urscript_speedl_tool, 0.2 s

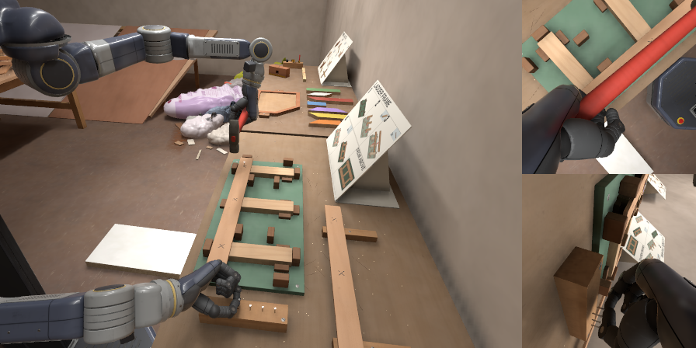R -21 524 352, 88 47 -9, 11 0 99, 0, tips 17 40 106, 20 51 108, 6 44 67, -10 41 60, -21 40 54. L -91 389 873, -78 62 -4, -61 -74 28, 0, tips 35 -65 102, 21 -42 64, 5 -40 64, -10 -37 60, -22 -34 57. Base. Camera 573, 2 55 84, 100 -3 0

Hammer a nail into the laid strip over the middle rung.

speedl(in_tool([0.000, 0.000, 0.000, 0.00, 0.00, 0.00]), a=5) # right
rq_move(255) # right
set_thumb([0.000, 0.000, 0.000]) # right
set_index([0.000, 0.000, 0.000]) # right
set_middle([0.000, 0.000, 0.000]) # right
set_ring([0.000, 0.000, 0.000]) # right
set_little([0.000, 0.000, 0.000]) # right
speedl(in_tool([0.000, 0.000, 0.000, 0.00, 0.00, 0.00]), a=5) # left
rq_move(255) # left
set_thumb([0.000, 0.000, 0.000]) # left
set_index([0.000, 0.000, 0.000]) # left
set_middle([0.000, -0.003, -0.005]) # left
set_ring([0.000, 0.000, 0.000]) # left
set_little([0.000, 0.000, 0.000]) # left
set_base([0.000, 0.000, 0.00])
